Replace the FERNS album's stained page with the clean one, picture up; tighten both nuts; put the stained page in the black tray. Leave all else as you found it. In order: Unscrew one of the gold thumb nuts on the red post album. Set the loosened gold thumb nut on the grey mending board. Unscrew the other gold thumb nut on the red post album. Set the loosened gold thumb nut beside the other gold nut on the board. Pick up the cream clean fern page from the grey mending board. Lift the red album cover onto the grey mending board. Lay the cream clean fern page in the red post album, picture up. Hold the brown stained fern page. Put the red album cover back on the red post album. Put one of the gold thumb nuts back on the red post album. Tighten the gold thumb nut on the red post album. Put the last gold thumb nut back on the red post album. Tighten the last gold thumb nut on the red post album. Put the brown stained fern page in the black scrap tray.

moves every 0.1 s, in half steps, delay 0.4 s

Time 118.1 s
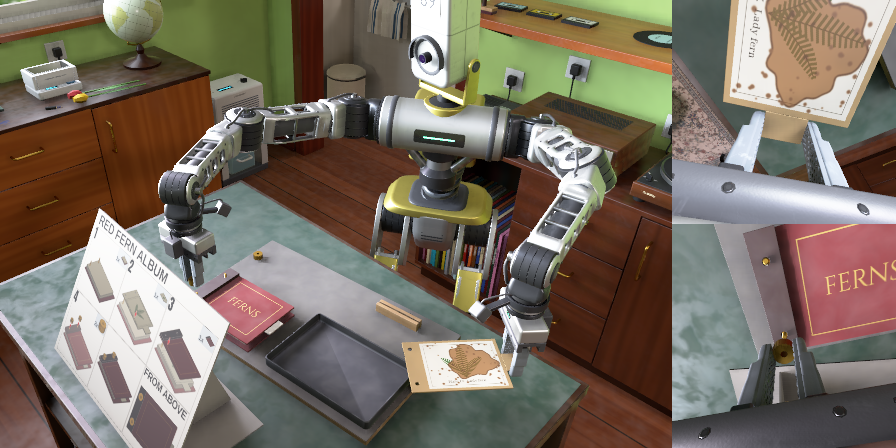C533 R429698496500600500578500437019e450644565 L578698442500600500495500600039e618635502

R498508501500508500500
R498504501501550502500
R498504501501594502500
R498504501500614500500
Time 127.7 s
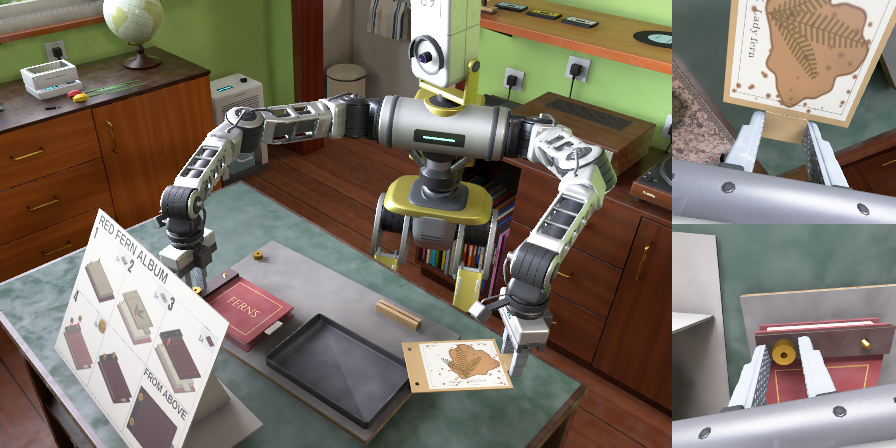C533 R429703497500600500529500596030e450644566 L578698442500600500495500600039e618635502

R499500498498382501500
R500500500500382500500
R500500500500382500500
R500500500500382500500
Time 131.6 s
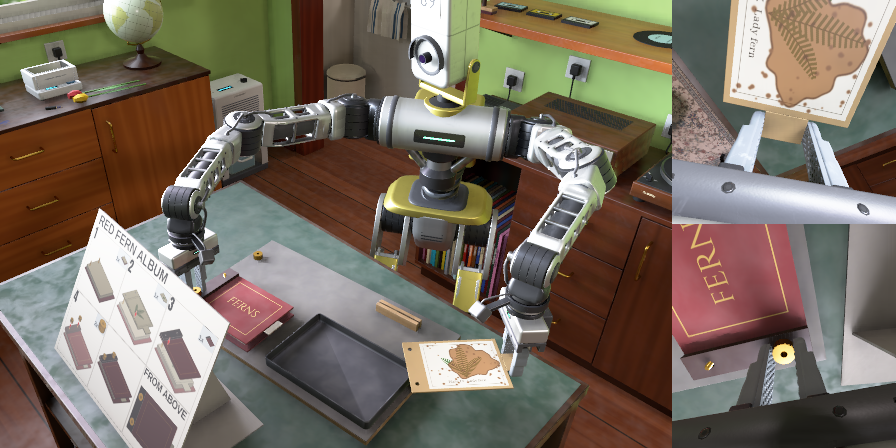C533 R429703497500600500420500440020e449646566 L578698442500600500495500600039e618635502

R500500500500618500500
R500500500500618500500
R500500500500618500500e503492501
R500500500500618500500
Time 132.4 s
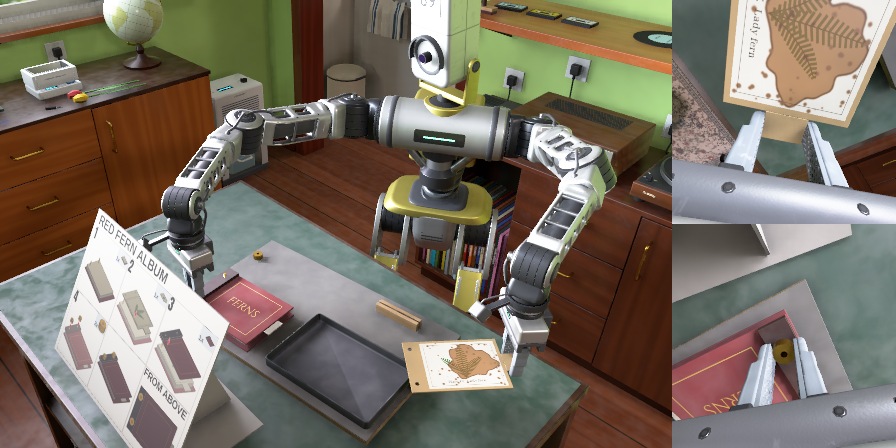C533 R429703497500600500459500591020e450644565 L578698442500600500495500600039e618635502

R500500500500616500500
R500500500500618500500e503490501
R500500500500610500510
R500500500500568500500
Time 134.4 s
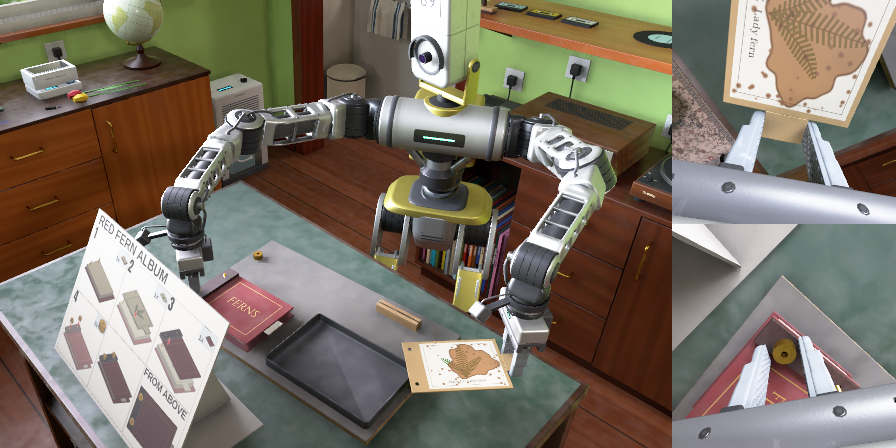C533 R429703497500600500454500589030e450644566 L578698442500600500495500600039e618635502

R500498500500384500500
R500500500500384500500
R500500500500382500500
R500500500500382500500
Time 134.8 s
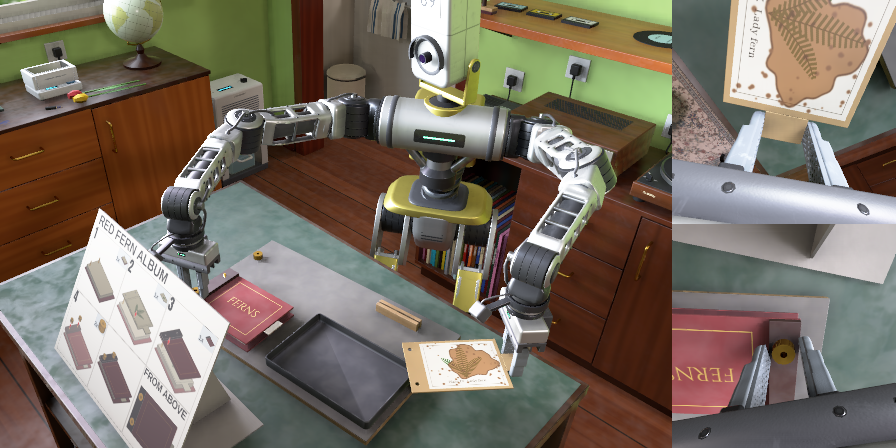C533 R429704497500600500402500519030e450645566 L578698442500600500495500600039e618635502

R500500500500382500500
R500500500500382500500
R500500500500384500500
R500500500500384500500
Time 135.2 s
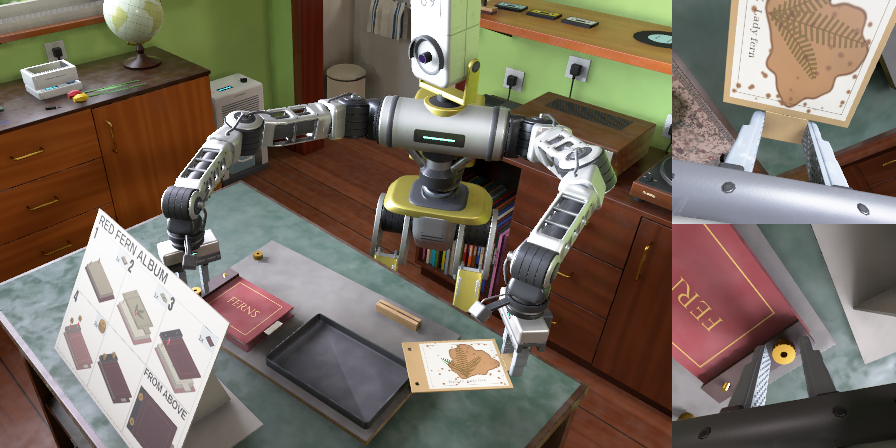C533 R429703496500600500424500435030e450646566 L578698442500600500495500600039e618635502

R501500502500382500500e499494498
R498500501500382500500
R500500500500390500486
R500502500500432500500
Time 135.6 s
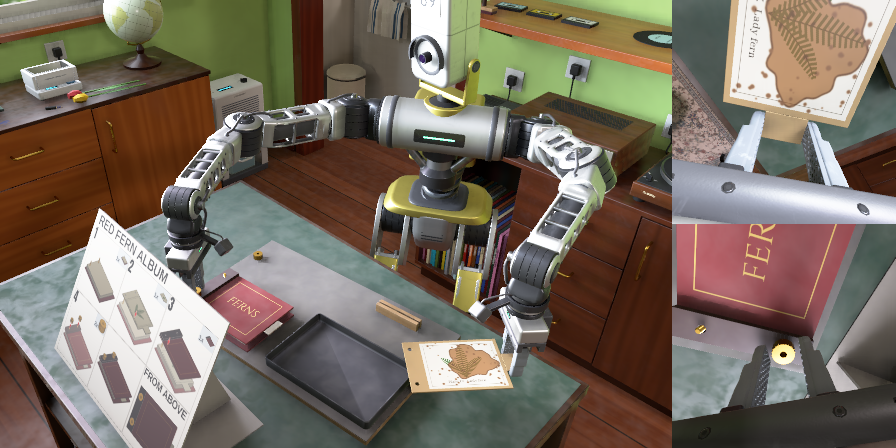C533 R429703496500600500503500400030e449647566 L578698442500600500495500600039e618635502

hold
hold
R500500500500508500500
R500500500500550500500
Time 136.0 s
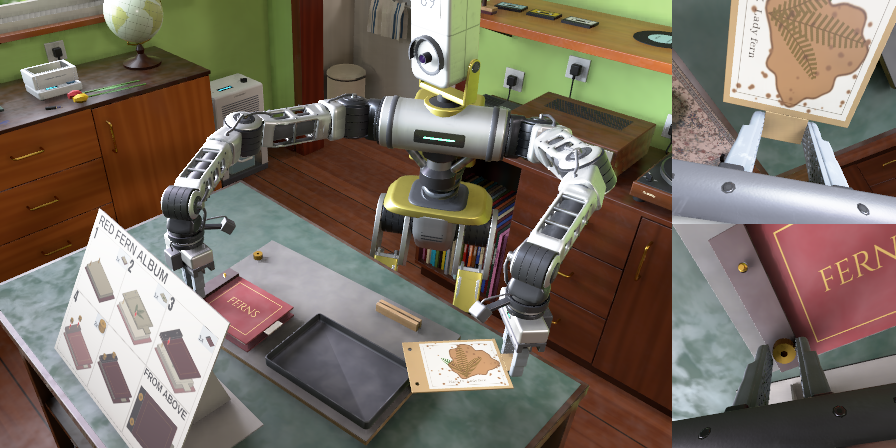C533 R429703497500600500575500434019e449647566 L578698442500600500495500600039e618635502

R500500500500594500500
R500500500500614500500
R500500500500618500500
R500500500500618500500
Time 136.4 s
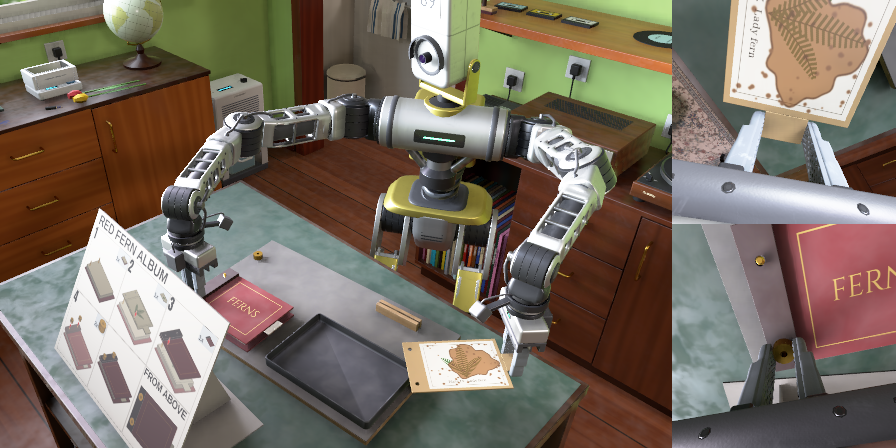C533 R429703497500600500573500432019e449647566 L578698442500600500495500600039e618635502

R500500500500616500500
R500500500500616500500
R500500500500618500500e501494497
R500500500500618500500
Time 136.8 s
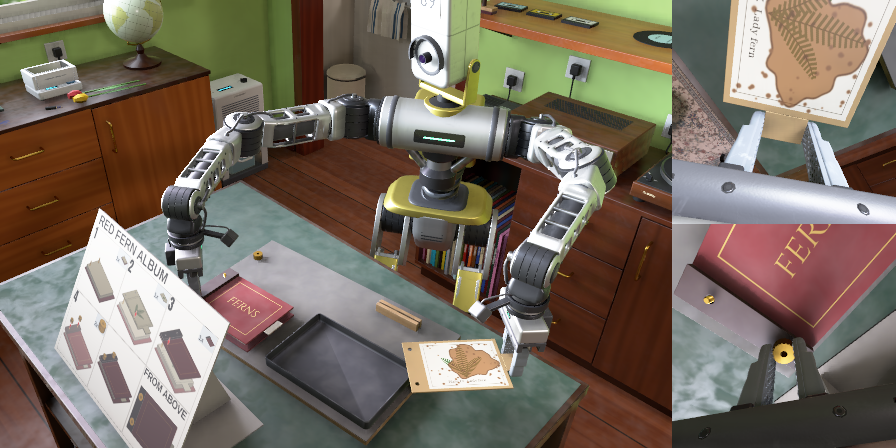C533 R429703497500600500496500400019e449646566 L578698442500600500495500600039e618635502

R500500500500618500500
R500500500500618500500
R500500500500618500500
R500500500500618500500e502492499
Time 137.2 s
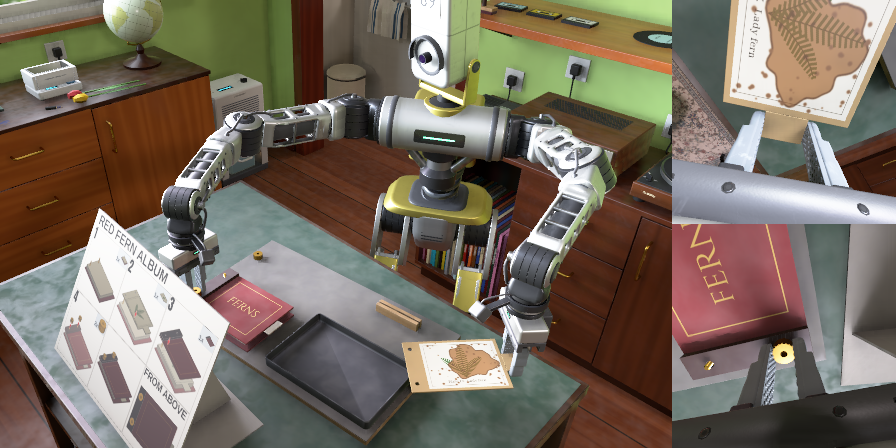C533 R429703497500600500420500440019e450646566 L578698442500600500495500600039e618635502

R500500500500618500500
R500500500500618500500
R500500500500616500500
R500500500500616500500
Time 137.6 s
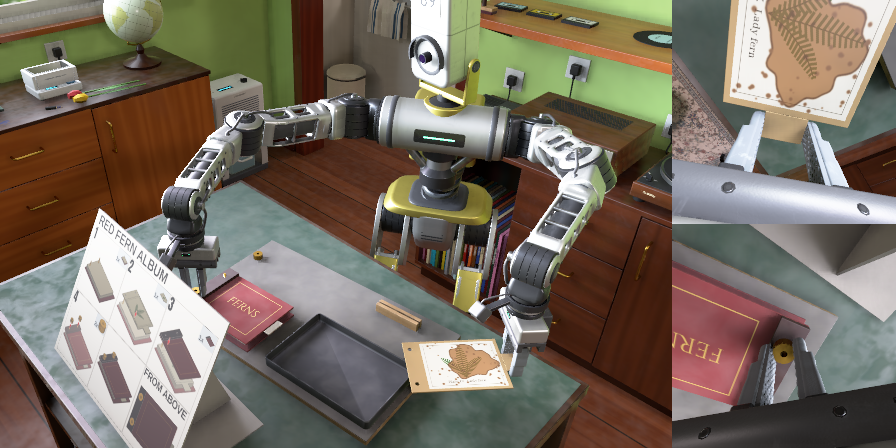C533 R429704497500600500403500525019e450645566 L578698442500600500495500600039e618635502

R500500500500618500500
R500500500500618500500
R500500500500618500500e502490499
R500500500500618500500
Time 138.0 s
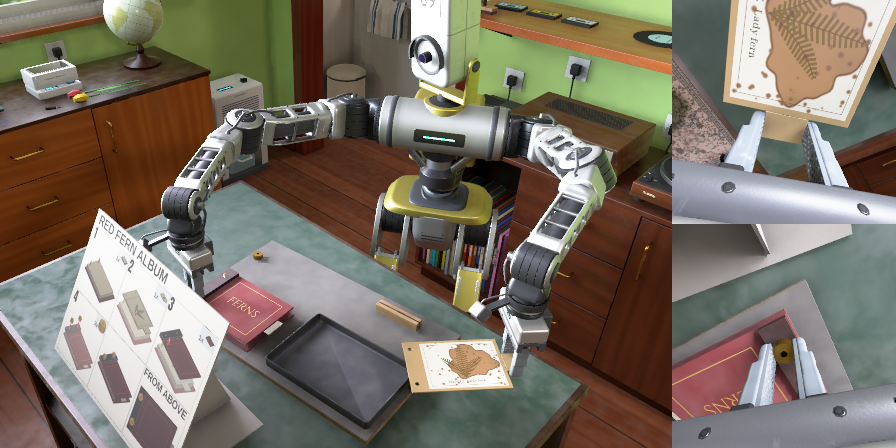C533 R429704497500600500459500591019e450644565 L578698442500600500495500600039e618635502

R500500500500618500500
R500500500500618500500
R500500500500608500500
R500500500500568500500
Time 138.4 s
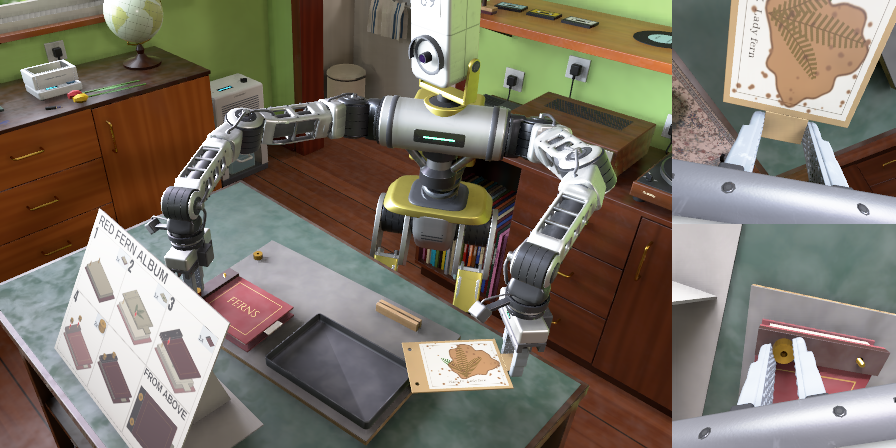C533 R429704497500600500546500589019e450643565 L578698442500600500495500600039e618635502

hold
hold
hold
R500500500500500500511
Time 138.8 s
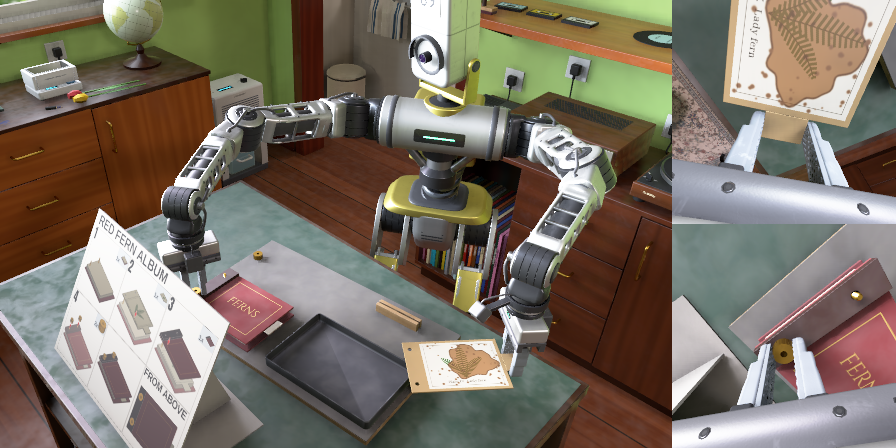C533 R429704496500600500596500527019e450643565 L578698442500600500495500600039e618635502

hold
hold
hold
R500500500500472500500
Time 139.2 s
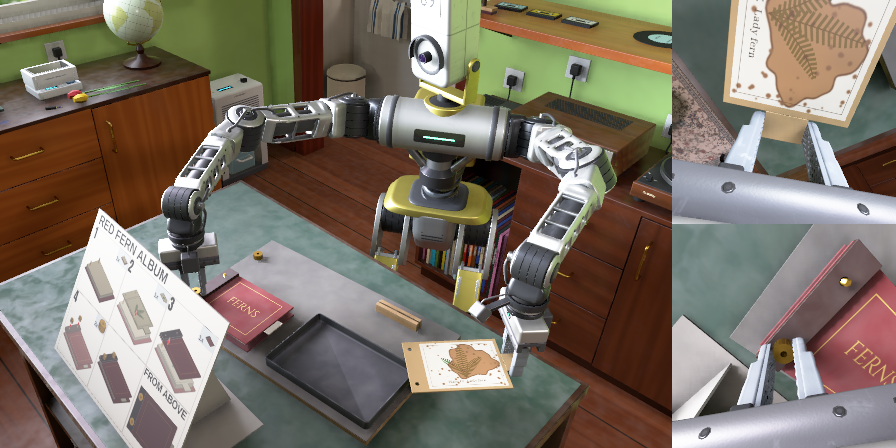C533 R429704496500600500597500523025e450643565 L578698442500600500495500600039e618635502

R500500500500426500500
R499500503500394500500
R498500501500384500500
R500500500500382500500
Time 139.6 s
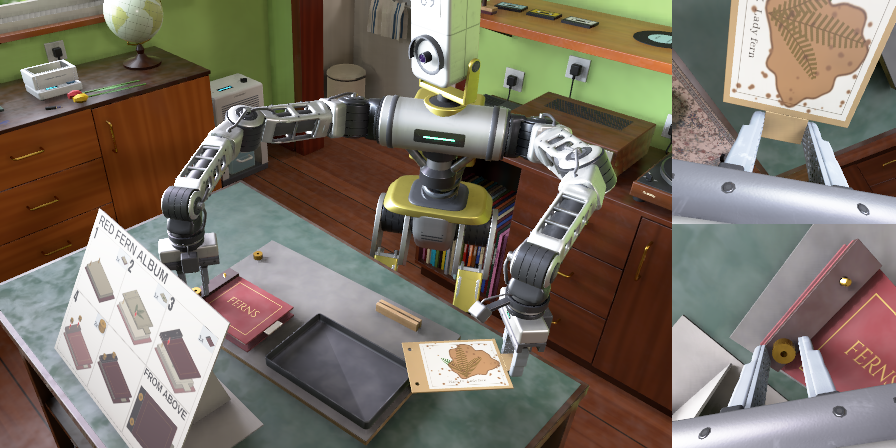C533 R429704496500600500595500531030e450643565 L578698442500600500495500600039e618635502

R502502499500382500500
R500500500500382500500e502496499
R500500500500382500500
R500498500498384501500
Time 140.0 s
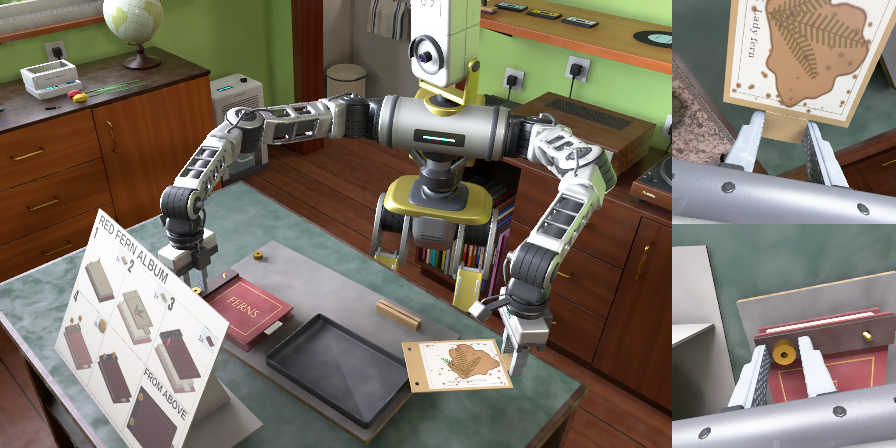C533 R429704497500600500540500592030e450644565 L578698442500600500495500600039e618635502

R500500500500384500500
R500500500500382500500
R500500500500382500500
R500500500500382500500
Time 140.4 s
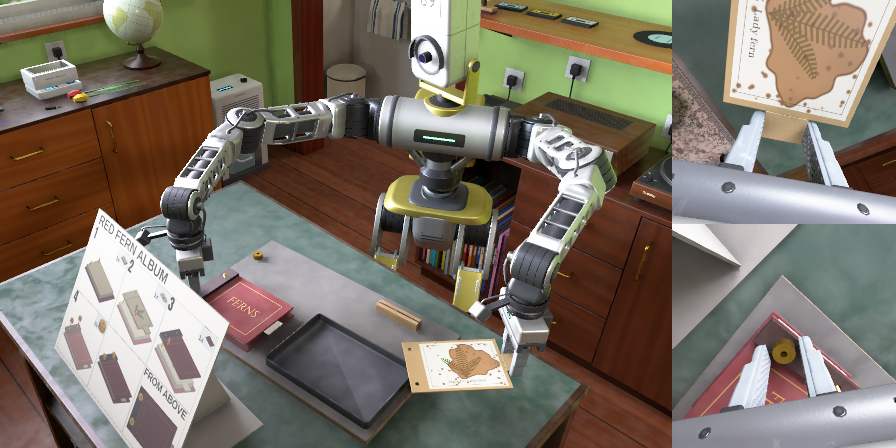C533 R429704497500600500454500589030e450644566 L578698442500600500495500600039e618635502

R500500500500382500500
R500500500500384500500
R500502500500384500500
R500500500500382500500
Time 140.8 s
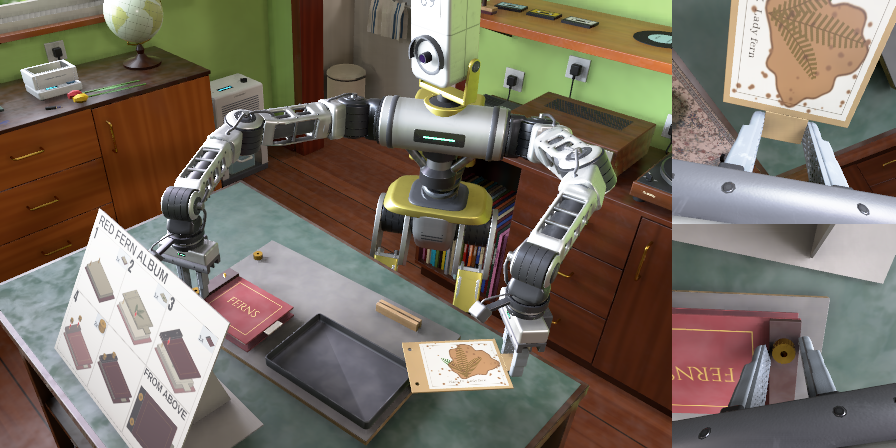C533 R429704497500600500402500519030e450645565 L578698442500600500495500600039e618635502

R500500500500382500500
R500500500499382498500e501496502
R500500500499382498500
R499498498500384500500
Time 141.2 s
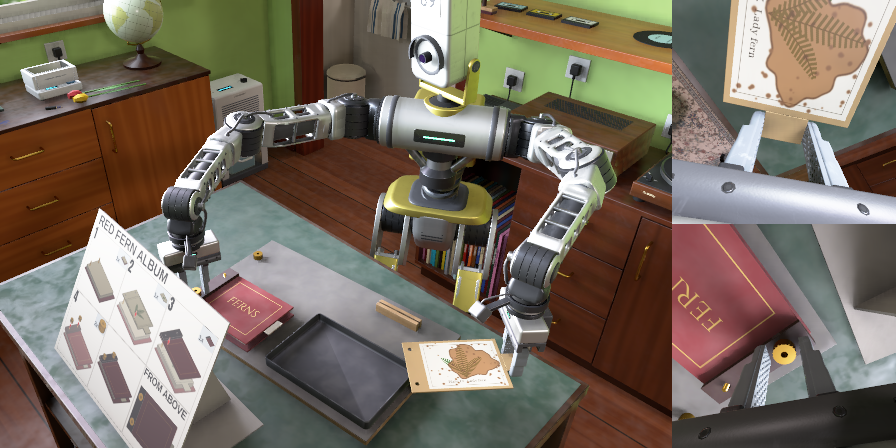C533 R429704497500600500424500435030e450646566 L578698442500600500495500600039e618635502

R500500500500384500500
R500500500500382500500
R500500500500382500500
R500502500500410500481
